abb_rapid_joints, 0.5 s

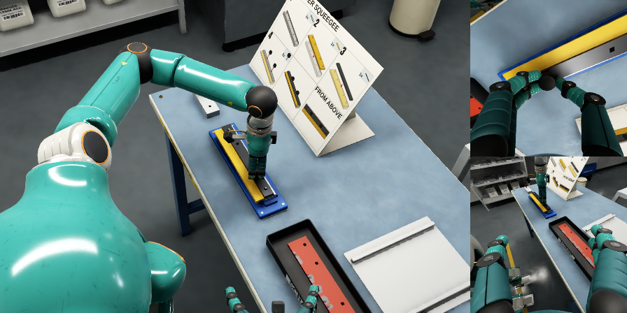R joints 30 31 -3 143 76 -82 80, 335 -46 242, 24 86 -45, 96 -26 2, 126, tips 0 -75 146, 12 74 147, -12 74 147. L joints 47 77 -39 108 -100 88 113, 419 372 70, 0 1 -100, 26 96 1, 19, tips 0 18 146, 12 -19 146, -12 -18 147. Torso joints 472. Base. Camera 178 -421 1120, 14 62 -77, 98 -22 1
T_ROB_R: MoveAbsJ [29.7,31.5,-3.0,143.1,76.4,-82.0,80.0], vmax, fine, tool0;
T_ROB_R: g_MoveTo 126.1;
T_ROB_R: Set_thumb [0.0,-74.9,145.6];
T_ROB_R: Set_index [11.5,73.6,146.7];
T_ROB_R: Set_middle [-11.5,73.6,146.7];
T_ROB_L: MoveAbsJ [46.8,77.4,-39.3,107.7,-99.7,87.8,113.1], vmax, fine, tool0;
T_ROB_L: g_MoveTo 19.3;
T_ROB_L: Set_thumb [0.0,17.9,145.6];
T_ROB_L: Set_index [11.5,-19.3,146.4];
T_ROB_L: Set_middle [-11.5,-17.6,146.5];
Set_torso [471.8];
Set_base [0.0,0.0,0.0];

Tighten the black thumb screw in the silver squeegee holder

T_ROB_R: MoveAbsJ [29.7,31.5,-3.1,143.1,76.3,-82.0,80.0], vmax, fine, tool0;
T_ROB_L: MoveAbsJ [48.2,78.9,-42.0,108.2,-98.6,85.7,46.8], vmax, fine, tool0;
T_ROB_L: g_MoveTo 4.2;
T_ROB_L: Set_thumb [0.0,6.9,141.6];
T_ROB_L: Set_index [11.5,-11.3,144.4];
T_ROB_L: Set_middle [-11.5,-9.6,143.5];
